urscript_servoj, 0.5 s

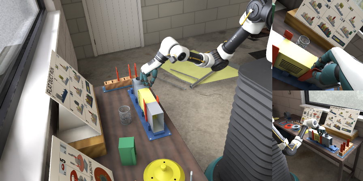R joints 9 29 116 19 -80 20, 489 -351 920, 11 0 -99, 98 -14 10, 0, tips 14 38 124, 25 51 126, 6 53 125, -10 43 56, -22 42 51. Torso joints 353. Base. Camera 809 524 1521, -23 -80 -56, -94 34 -10
servoj([0.1645, 0.5023, 2.0305, 0.3292, -1.3883, 0.3511])
rq_move(255)
set_thumb([0.014, 0.038, 0.124])
set_index([0.025, 0.051, 0.126])
set_middle([0.006, 0.053, 0.125])
set_ring([-0.010, 0.043, 0.056])
set_little([-0.022, 0.042, 0.051])
set_torso([0.353])
set_base([0.000, 0.000, 0.0000])

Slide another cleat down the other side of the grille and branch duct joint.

servoj([0.1900, 0.5261, 2.0616, 0.3553, -1.4399, 0.3700])
rq_move(215)
set_thumb([0.015, 0.032, 0.124])
set_index([0.024, 0.062, 0.125])
set_middle([0.006, 0.062, 0.125])
set_ring([-0.010, 0.041, 0.063])
set_little([-0.021, 0.039, 0.058])
set_base([0.000, 0.000, 0.0001])
